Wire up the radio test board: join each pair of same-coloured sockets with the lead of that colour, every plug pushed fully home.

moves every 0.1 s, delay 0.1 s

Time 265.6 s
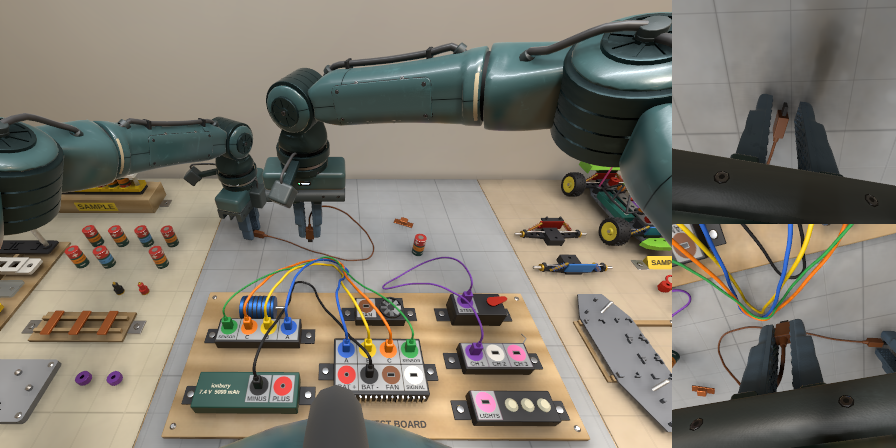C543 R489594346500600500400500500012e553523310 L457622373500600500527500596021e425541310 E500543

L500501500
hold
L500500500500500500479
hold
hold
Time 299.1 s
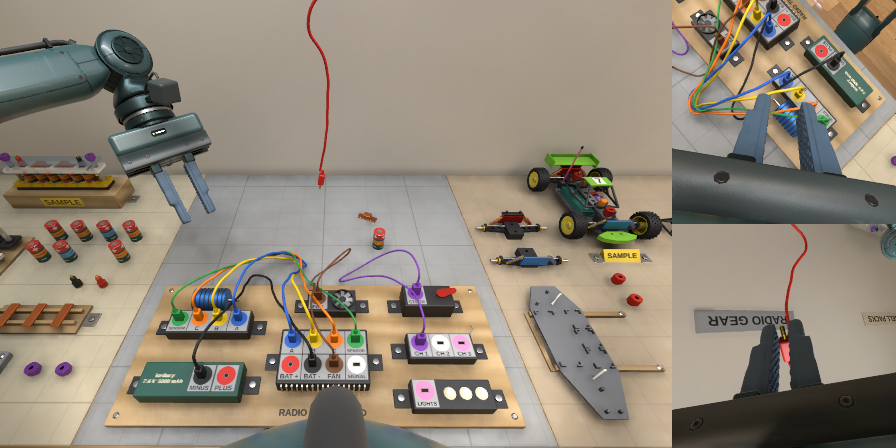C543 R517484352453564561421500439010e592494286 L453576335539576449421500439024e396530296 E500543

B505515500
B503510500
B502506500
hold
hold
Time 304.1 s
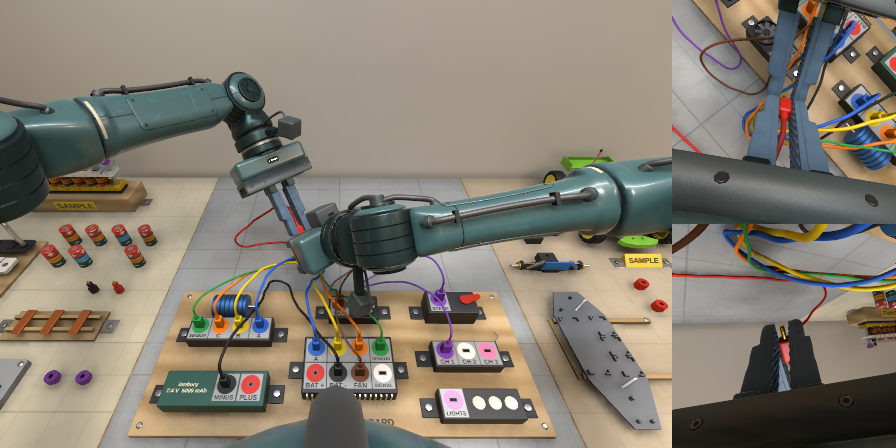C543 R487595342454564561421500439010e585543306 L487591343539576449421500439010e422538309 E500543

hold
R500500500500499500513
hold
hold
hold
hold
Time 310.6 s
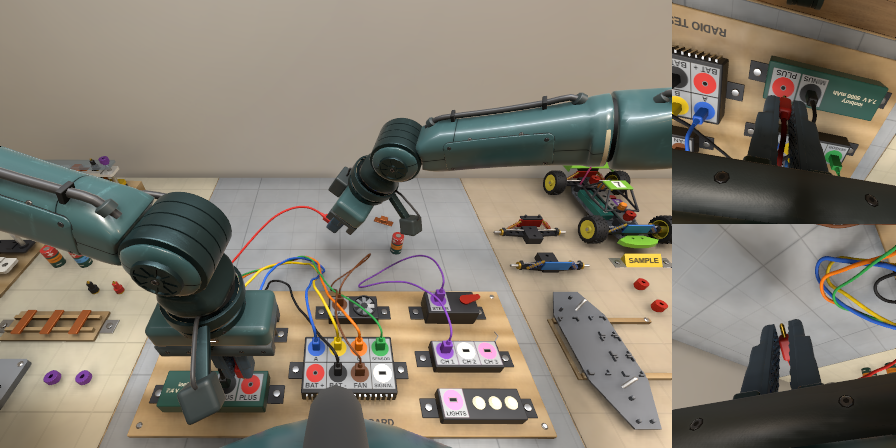C543 R499600357462587532453512412010e582528306 L471599292500600500400500501010e399520296 E500543

R485494488505514512500 L500503503
R485493488505514512500
R485493489505514512500
R486493490505513512500
R487493490505512511500
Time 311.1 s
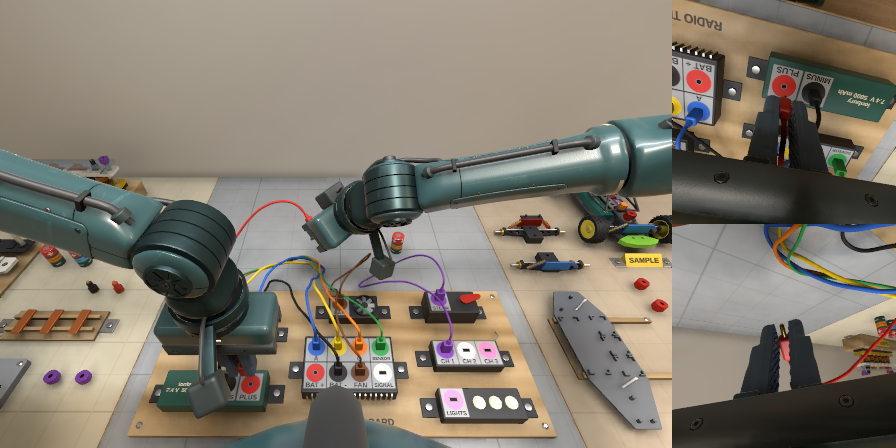C543 R490596350454572552429505430010e585534306 L471603294500600500400500500010e400521297 E500543

R492496494503507507500
R497499498501502503500
hold
hold
L500506500
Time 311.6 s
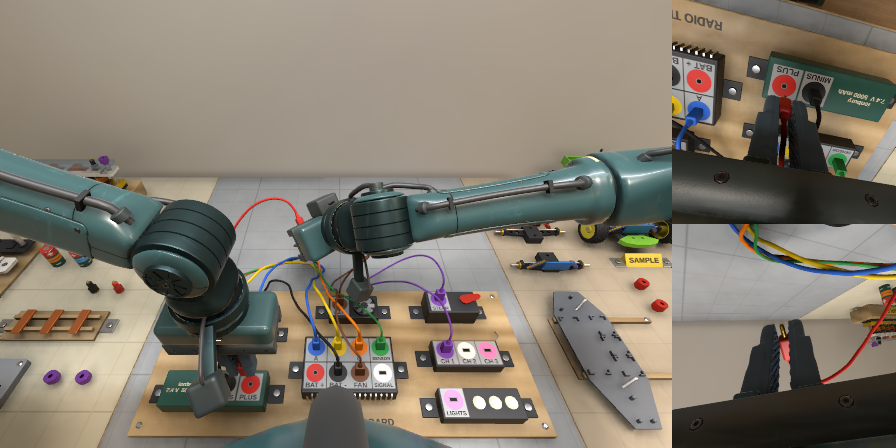C543 R487594347453564561421500439010e584540306 L471603294500600500400500501010e400521297 E500543

L501511500
L501514500
L500513500
L500511500
L500508500
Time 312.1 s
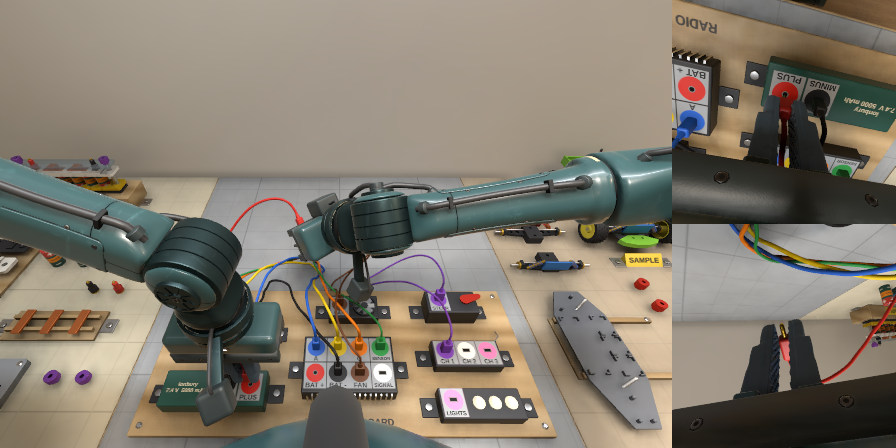C543 R487595347453564560421500439010e584540306 L471608294500600500400500501010e401524298 E500543

L500506500
L500504501500500500500
hold
L500502501
hold
L500505501
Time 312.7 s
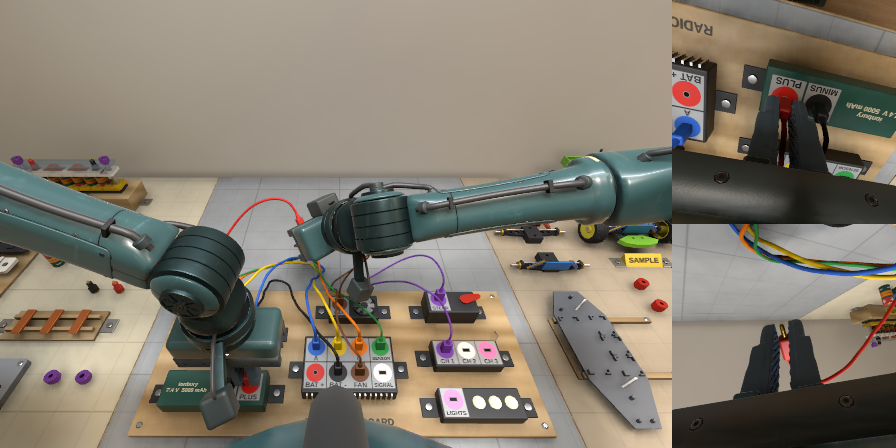C543 R487595347453564560421500439010e584540306 L471610293500600500400500501010e401525299 E500543

L500509501
L500511501
R500500501 L500512501
hold
L500510501
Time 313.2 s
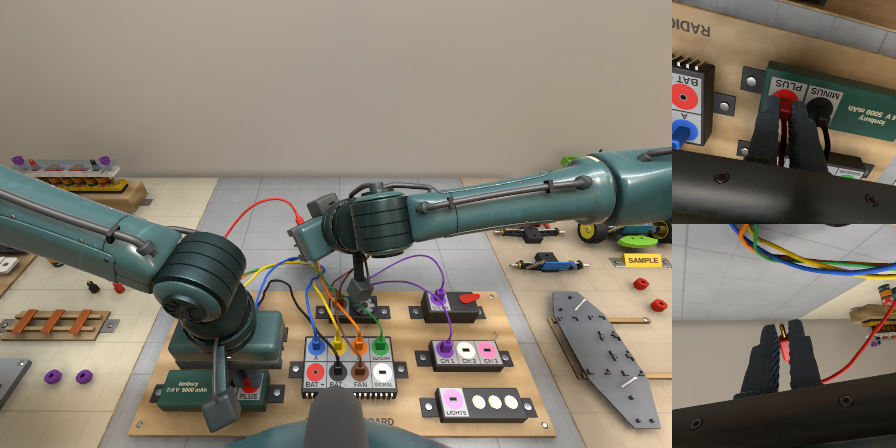C543 R487594347453564561421500439010e584541307 L471611294500600500400500501010e402527300 E500543

hold
hold
L500504501
L500500501
L500499501
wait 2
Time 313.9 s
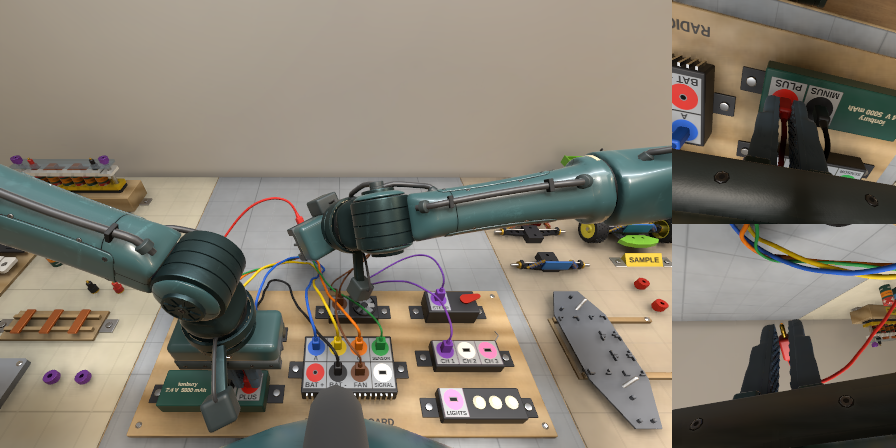C543 R487594347453564560421500439010e584540306 L471611293500600500400500501010e402526299 E500543

hold
L500499500500500500510
L500499500500500500508
L500499500
hold
R502500500 L500497500
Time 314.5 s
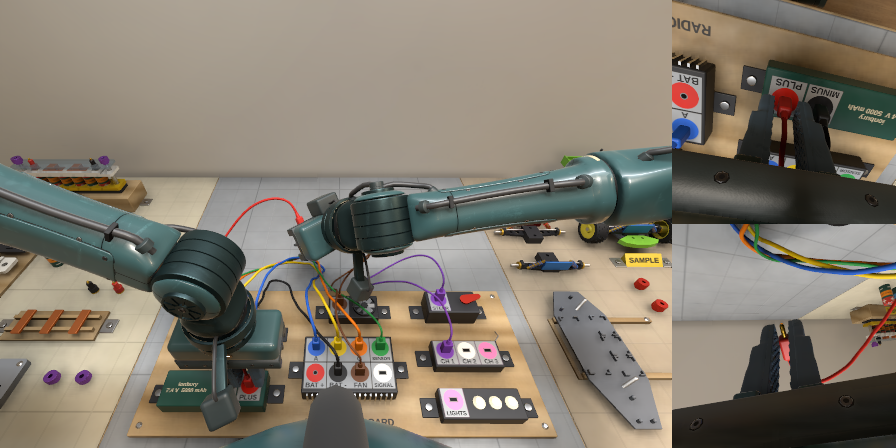C543 R487594347453564560421500439010e584540306 L471611293500600500400500501018e401526299 E500543

R512500498 L500485500e499488497
R524500496 L501471501499499500500e495480493
R536500494e532495485 L502462504496495498500e490481488
R542501493e538495480 L502460508491492497500
R536500489e534497480 L504468519488490496500
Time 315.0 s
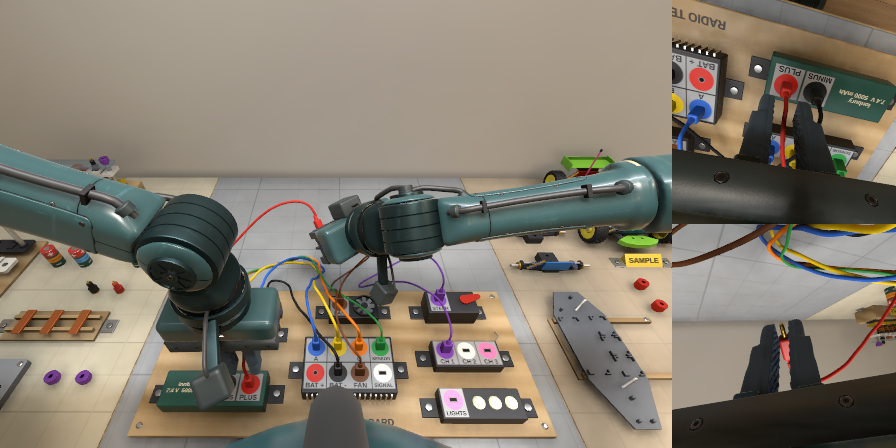C543 R497594346453564561421500439010e593539302 L471600294501600497400501497018e399520296 E500543

R525500487 L506476530487488496506
R497501488 L506482537487487496500
R469501490 L506484539487488496500
R458500492e461503524 L506485540487488495500
R461500494 L506485540487488495500
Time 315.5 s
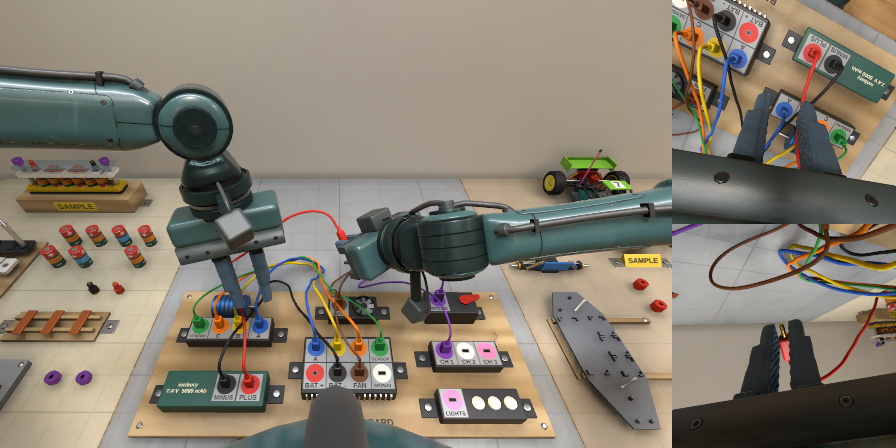C543 R501595339453564560421500439010e598540299 L475586310512596475403505475024e399520296 E500543

R470500495 L507484541487488496500e519504513
R480500497 L507484541488488496500
R489500498 L508485540488487496500
L508488538488487496500
L512500528489488496500
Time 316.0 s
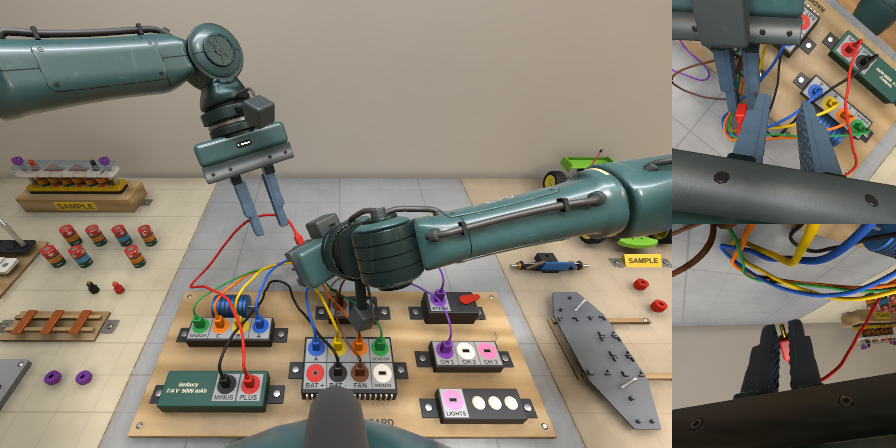C543 R487595337453564560421500439010e585541306 L479577332528585456413504452024e410524303 E500543

L516512516490490496500
L514519503494494498500
L509518495498497499500
L504511494500499500500
hold
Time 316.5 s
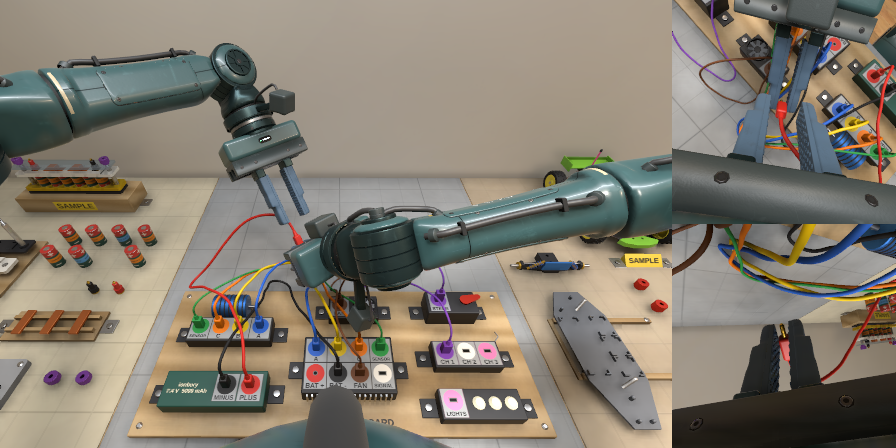C543 R486595337453564560421500439010e585541306 L486582339539576449421500439024e418532308 E500543

hold
L500500500
L500502500
L499510501
L498519501e501507501
L499520500e502505501
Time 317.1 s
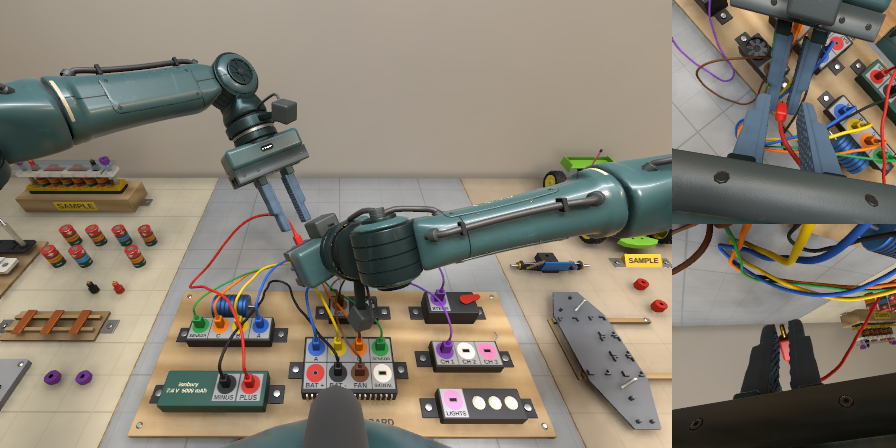C543 R486595337453564560421500439010e585541306 L486585339539577449421500439024e417534308 E500543

L501515498e501505501
L502508498
L501503499
hold
hold
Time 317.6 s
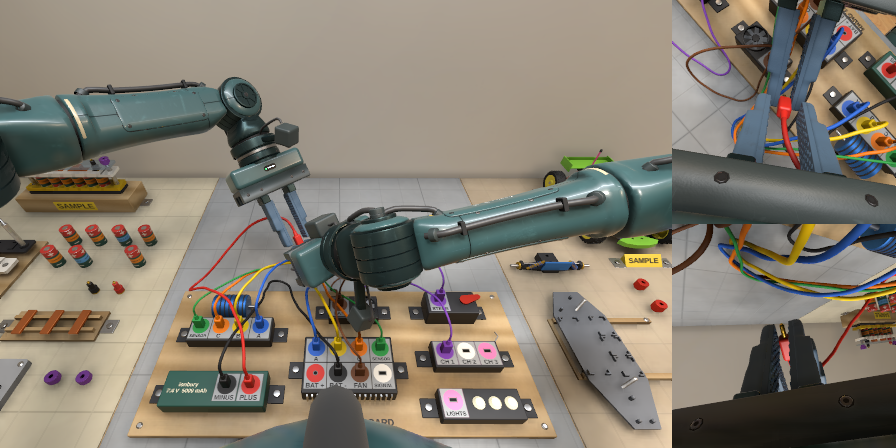C543 R486595337453564560421500439010e585541306 L486592338539577449421500439024e418536308 E500543

L500500500500500500476
hold
hold
hold
hold
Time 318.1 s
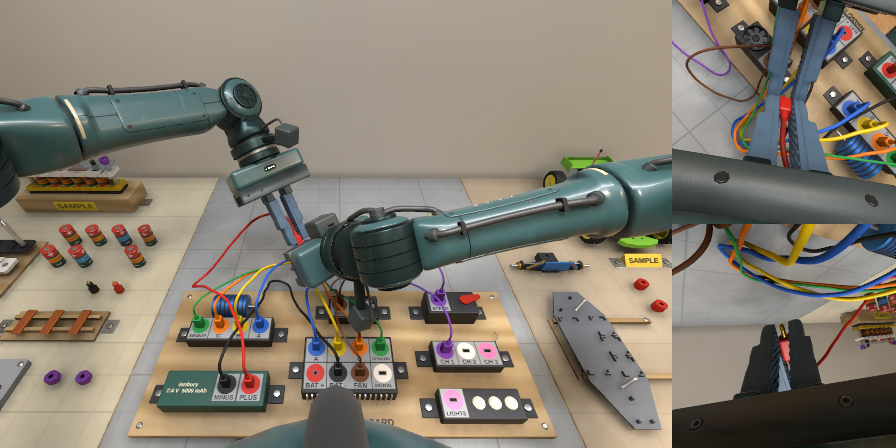C543 R486595337453564560421500439010e585541306 L486592338539577449421500439010e418536308 E500543

hold
R500500500500501500513
hold
R500500500500500500500
hold
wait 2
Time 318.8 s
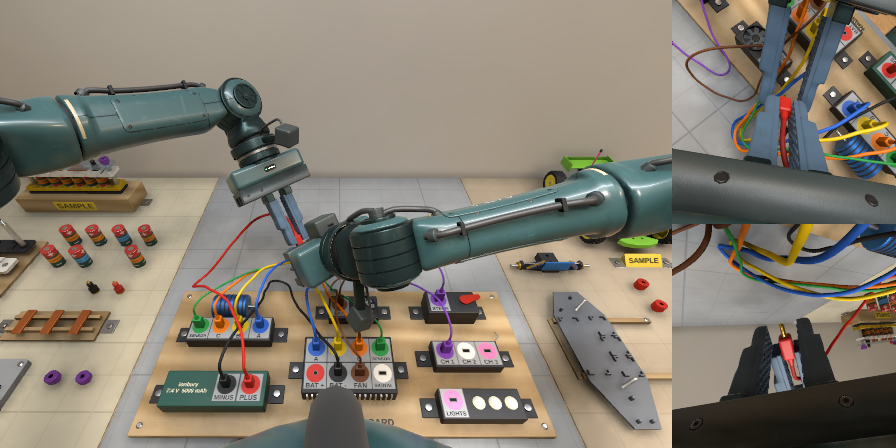C543 R486595337453564561421500439023e585542306 L486592338539577449421500439010e418536308 E500543

R512497493498502499500
R524495485495504499500 L499499500
R531496486490507498500 L497496499503503501500
R535499490486509497500 L494493498507506502500
R536500493485510497500e520484488 L496495490510509503500
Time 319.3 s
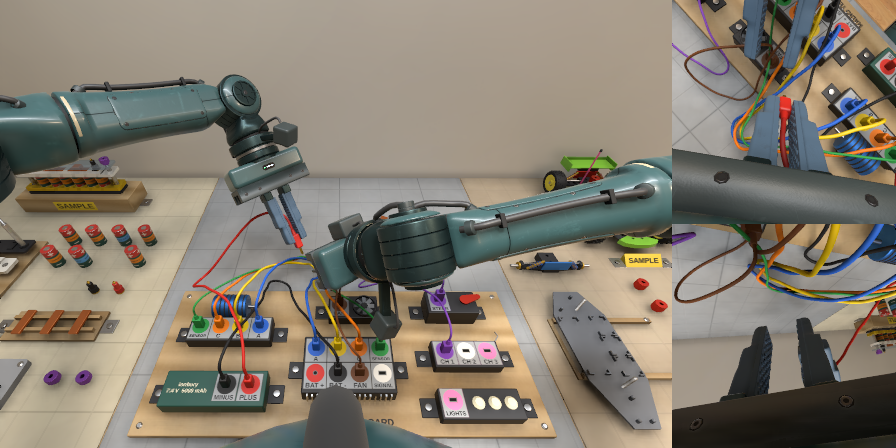C543 R497593332459572556416495446023e591539303 L485591338537579450419501442010e417535308 E500543

R535501495485511497500 L501498480511511504500
R533502496486511497500 L504500475512512505500
R533503496485510497500 L505501474513511505500
R533501496485510497500 L506501473513511504500
R532501496486511496500 L506501473513512504500
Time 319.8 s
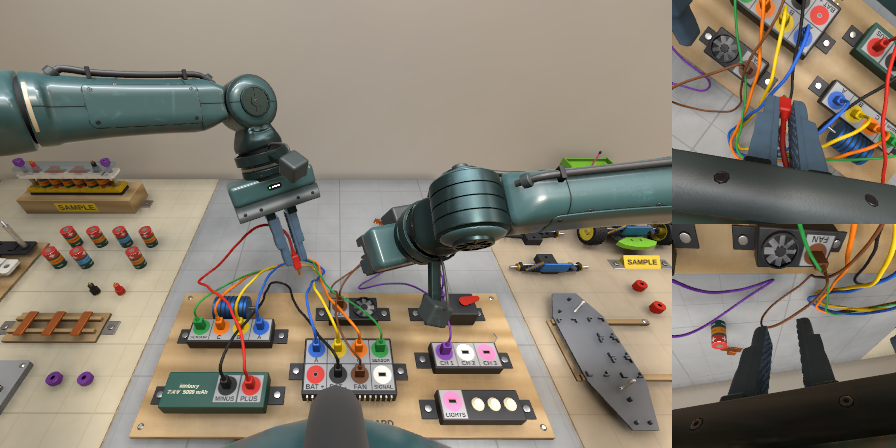C543 R516595329473587540407487466023e602534296 L486591326521591464408506460010e412528305 E500543

R533502496485511496500 L506500472513512505500
R533501496485510497500e513494487 L507500472512512505500e506481497
R532500495485510497500 L507500470512512504500
R532501495485511497500 L507500468512512504500
R532500495485511497500 L509500463512512504500
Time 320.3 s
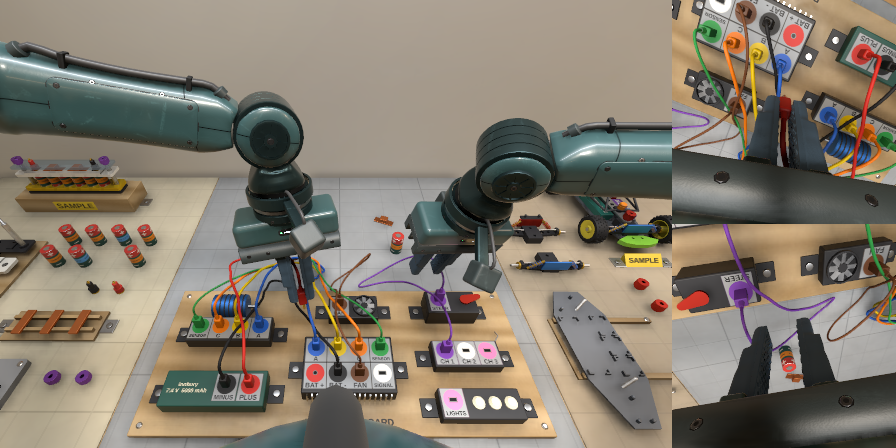C543 R534594326485597518402486489023e610530289 L489590310507599485401505484010e413517303 E500543

R533501495485511496500 L509503461512511504500
R533500495486510496500 L507514469509508503500e523488503
R532500495486510497500 L505526480506506502500
R531500495485511497500 L503526495
R530500495485510496500 L501519506
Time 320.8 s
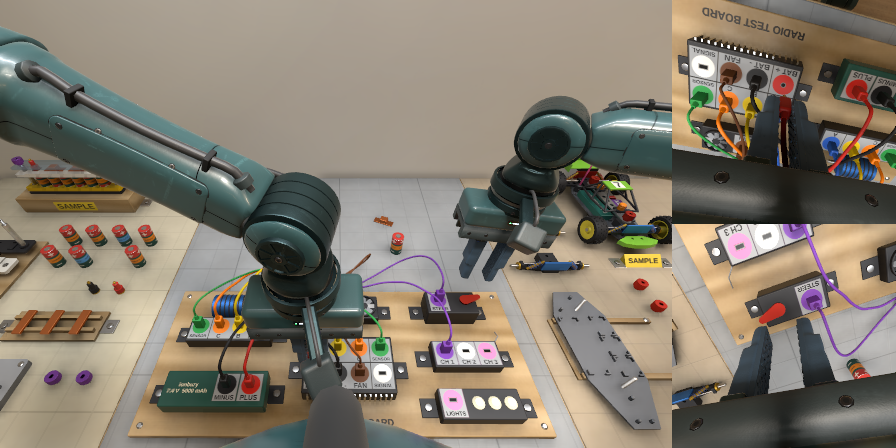C543 R552595324491599493401492512023e615531284 L492598294500600501400500501010e424511304 E500543

R528499495487509497500 L499510507
R524499496489508498500e503499496 L500503503
R514500497493505498500e500496499
Re500499500
hold
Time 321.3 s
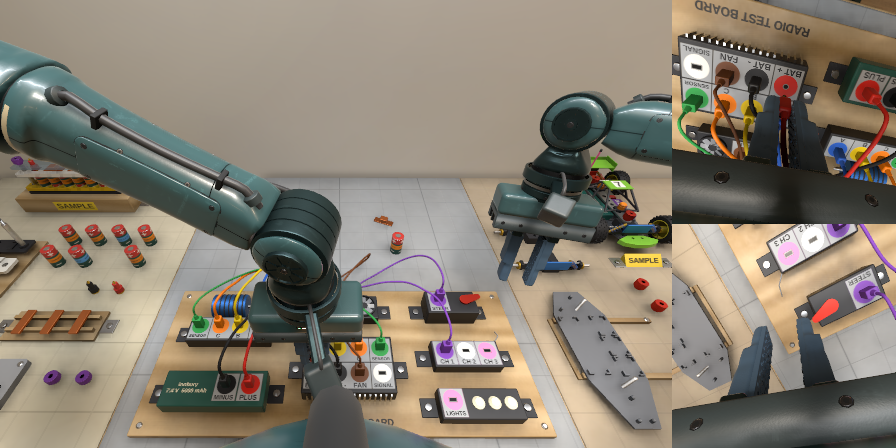C543 R563594322493597475404500526023e617531281 L493602297501600501400501501010e425514306 E500543

hold
hold
hold
L500506500
L499512500
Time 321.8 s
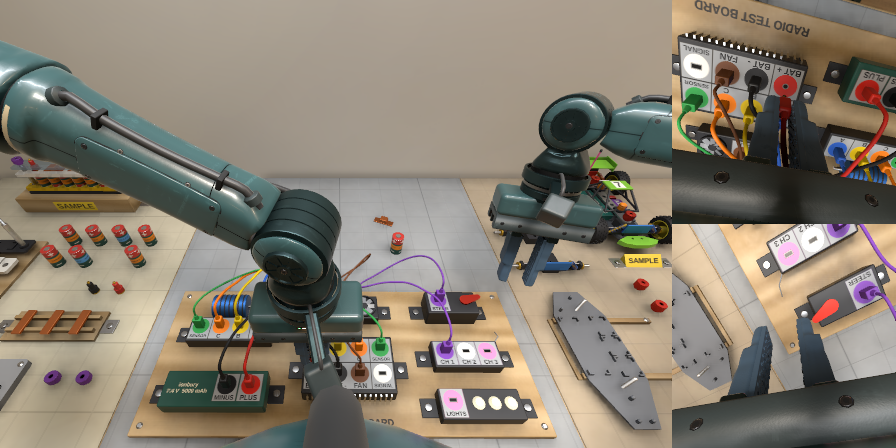C543 R563594321493597475404500527023e617531281 L493602297501600501400501501010e425514306 E500543

L499514501
L500513501
L500511501
L500508500
L500504500
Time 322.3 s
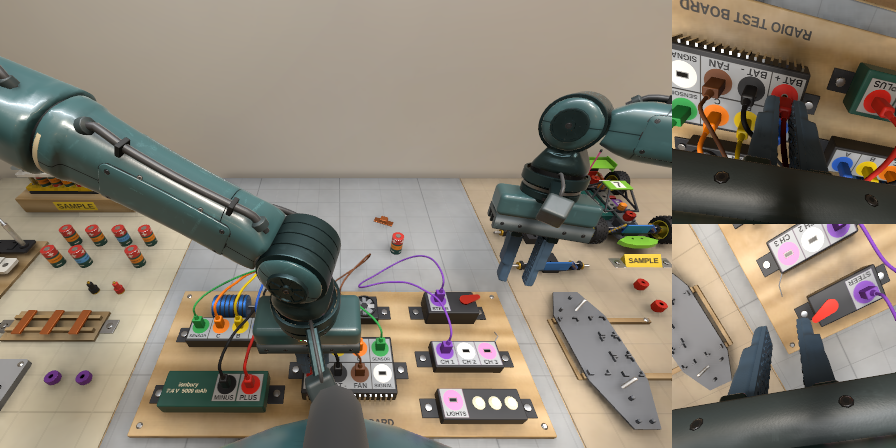C543 R563594321493597475404500527023e617531281 L492609297501600501400501501010e426519307 E500543

hold
hold
L500505500
L500508500
L500510501
L500512501
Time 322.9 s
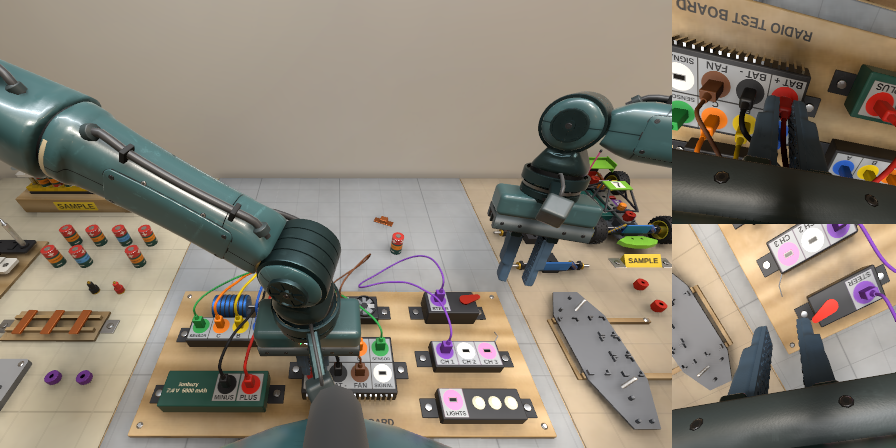C543 R563594322493597475404500526023e617531282 L493610297501600502400501501010e426520308 E500543

hold
hold
hold
hold
L500504500
L500500500e502496499
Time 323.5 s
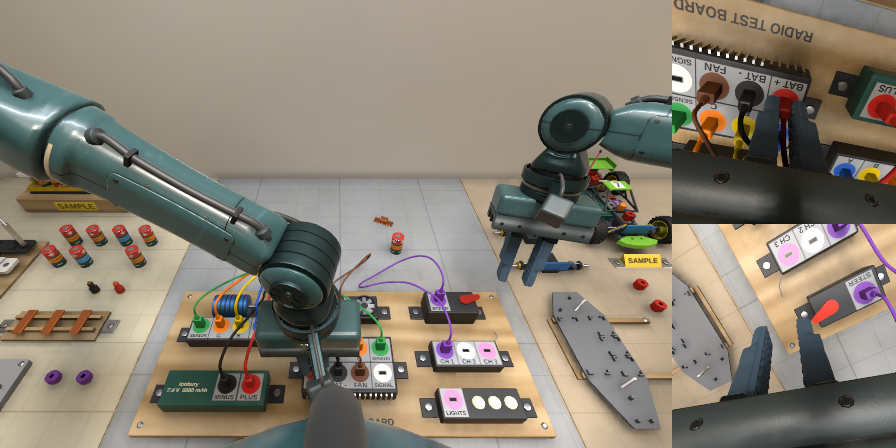C543 R563594322493597475404500527023e617532282 L493611297501600501400500501010e427520308 E500543

L500499500
hold
hold
hold
L500498500500500500510
L500498500500500500508
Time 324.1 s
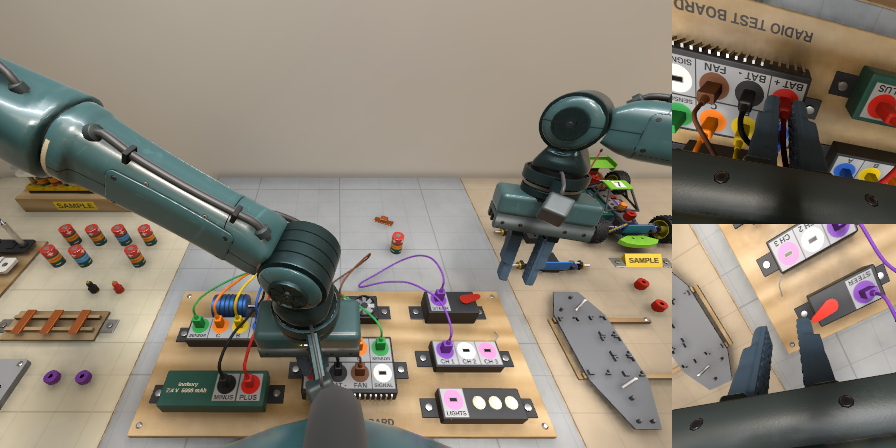C543 R563594321493597475404500526023e617531281 L492611297501600501400501501010e427519308 E500543

hold
hold
R501499501500497500500 L500498501
R506495507501484501500 L498486502499499500500
R510490513503470502500 L494473505498497499500
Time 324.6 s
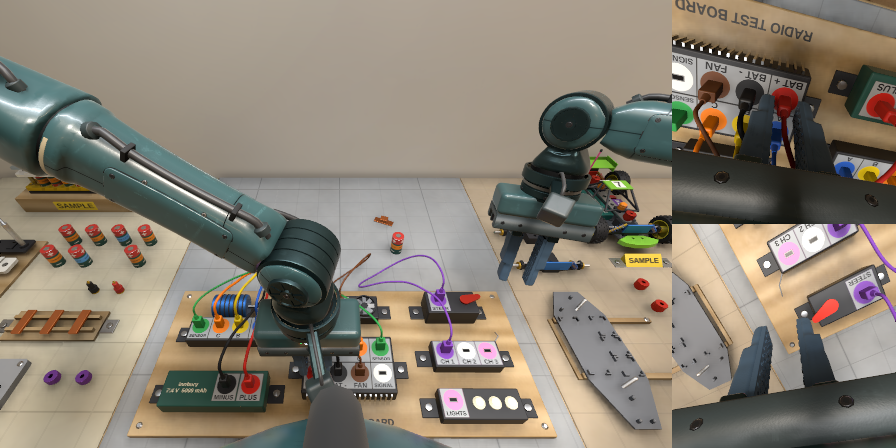C543 R563594322494597475403500525023e617531281 L492610297501600501400501501018e427519307 E500543

R512487516503463502500e494493506 L486469513494494498500
R512486516503462502500e494493506 L477471521489490497500
R513487517503462501500e496495504 L473477525486488495500
R513488517502461502500e496496504 L472482526486488495508
R512489517502461502500e497495502 L472485525487488496500
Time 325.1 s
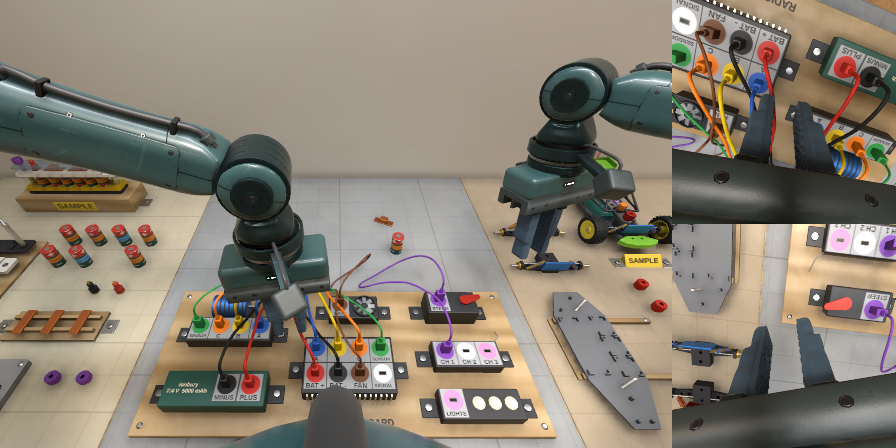C543 R570588330506598480408497461023e615529284 L484596305506599487401505486018e410516301 E500543

R512490518502461502500e498496501 L473485525487488496500
R512490517502461503500e499498501 L473484525487488496500
R512491518501461503500e500499500 L473484526486488496500
R511493517501461503500e500499500 L473485526486488496500
R510494517500461503500e501498498 L473485526487488496500
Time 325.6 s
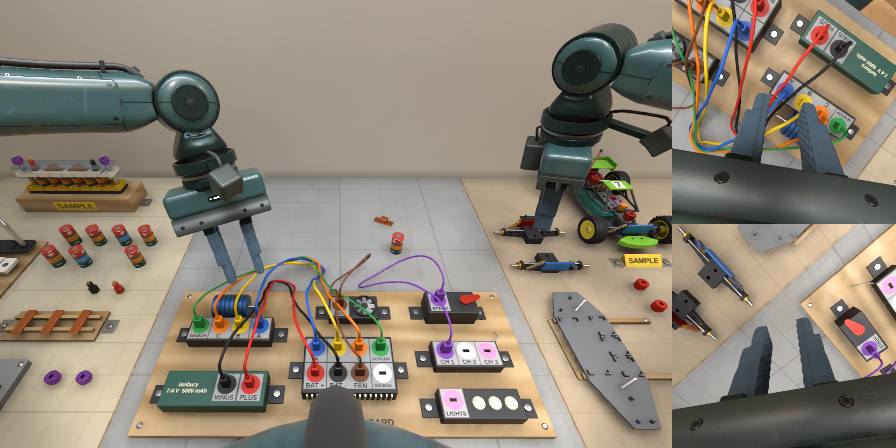C543 R577582340512599491459496409023e614527285 L469586319520591465408506462026e397521295 E500543

R511494517500461503500 L473485526487487496500
R511496516500461503500 L475486525488488496500
R511497516500461503500 L479487521490490496500
R510497517499461504500 L485490516492493497500
R509498516498462503500 L492495508496496499500
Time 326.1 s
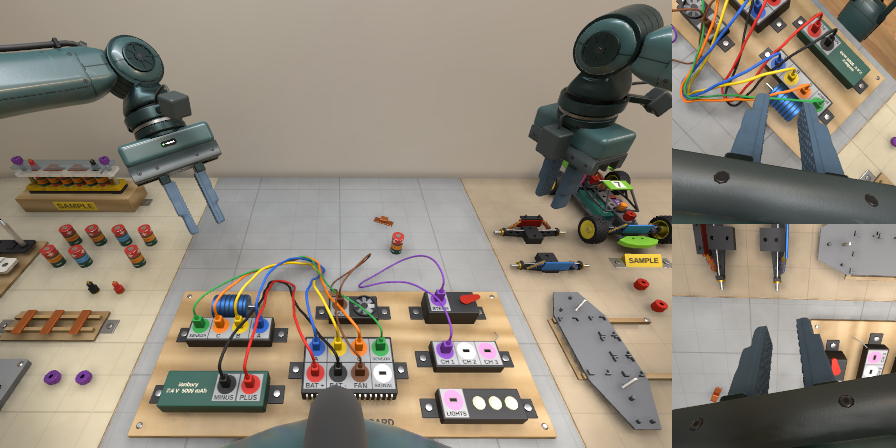C543 R583579349509600500532497405023e614528284 L455578333537579451419502442026e396526295 E500543

R510499516499461503500e496499505
R510500516499461503500e496499504 L500500500
R510499515498461503500e494500506
R509500515498462503500
R508500513498467503500
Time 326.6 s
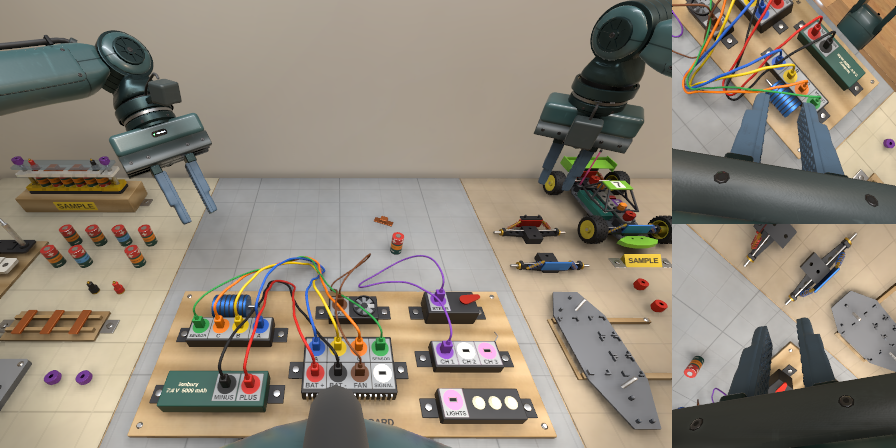C543 R588578358503600501587498452023e612528287 L453576335540577449421501439026e397526296 E500543

R505500507499480502500
R502501502500493500500
hold
hold
hold
